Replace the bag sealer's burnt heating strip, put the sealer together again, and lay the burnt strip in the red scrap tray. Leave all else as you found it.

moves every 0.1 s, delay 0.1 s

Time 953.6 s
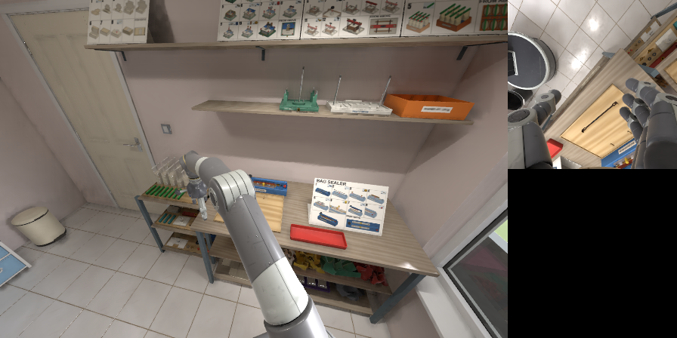C532 R430662413500600500458500591112t500431676i530566678m500566678r470566678e483570335

B477501465
B483501476
R499501500 B490501486
R498501499
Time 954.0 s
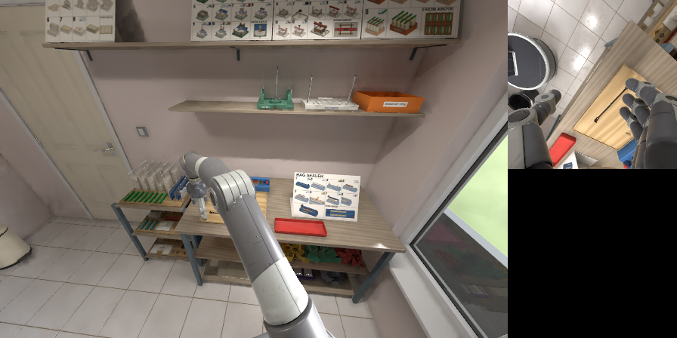C532 R430662413500600500458500591112t500431676i530566678m500566678r470566678e485570335

hold
hold
R501499500
hold
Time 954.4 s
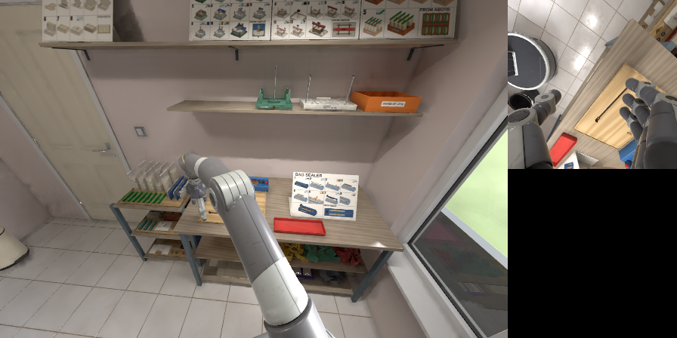C532 R430662413500600500458500591112t500431676i530566678m500566678r470566678e485570334

hold
hold
B502500499
B508500492
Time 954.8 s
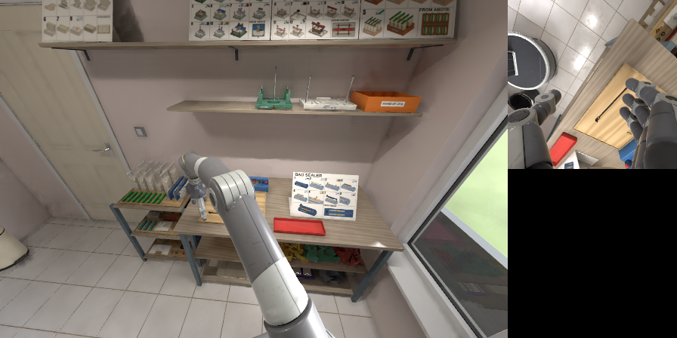C532 R430662413500600500458500591112t500431676i530566678m500566678r470566678e485570334

B519500482
B531499470
R501502503 B541498459
R503501503 B548498453
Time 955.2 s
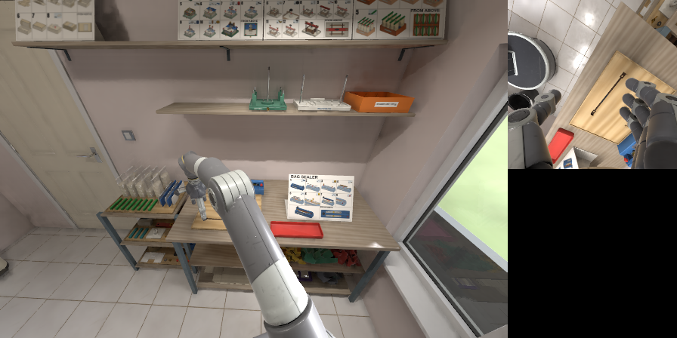C532 R430662413501600501457500591112t500431676i530566678m500566678r470566678e485570331

B555497449
B561496443
B564496441
B564496443
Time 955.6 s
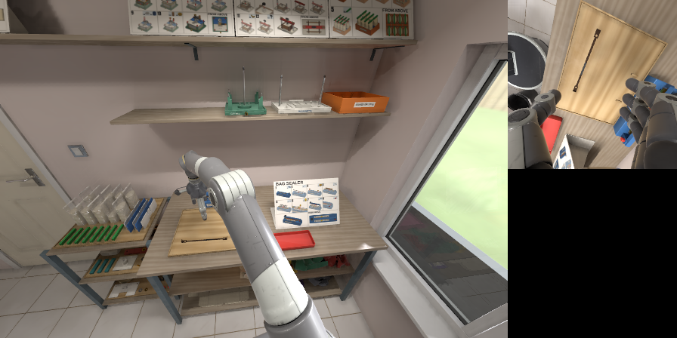C532 R430662413500600500458500591112t500431676i530566678m500566678r470566678e485570330

B563496444
B560496447
B554497452
B547498459
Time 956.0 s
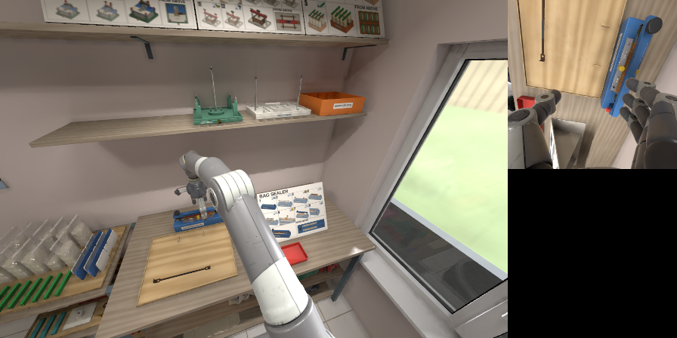C532 R430662413500600500458500591112t500431676i530566678m500566678r470566678e485570330

B538498467
B528499475
R500499499 B517499486
R498498497
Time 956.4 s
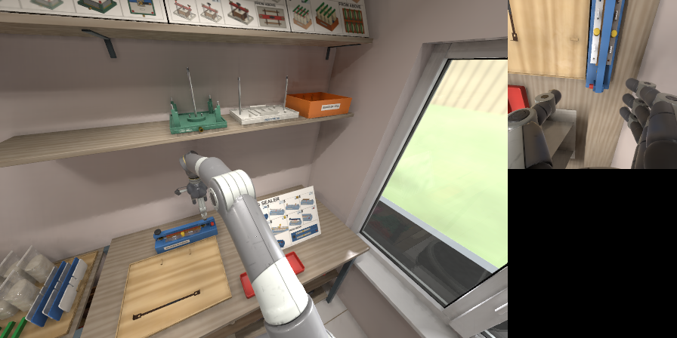C532 R430662413500600500458500591112t500431676i530566678m500566678r470566678e485570332

hold
hold
hold
hold
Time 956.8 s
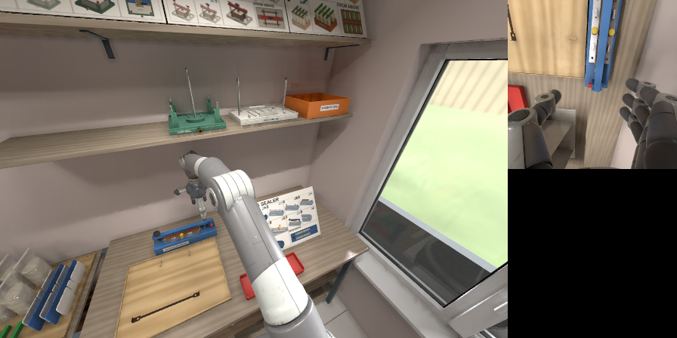C532 R430662413500600500458500591112t500431676i530566678m500566678r470566678e485570334

hold
R498501499 B500500500
R488509497
R476518494501501501500
